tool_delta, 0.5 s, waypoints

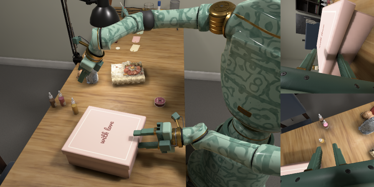R -239 556 752, -49 87 10, 23 1 97, 29. L -7 652 506, -96 23 12, 23 97 -6, 56. Camera 746, 0 65 76, 100 1 0

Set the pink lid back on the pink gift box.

R500500500 L498501488498500500500
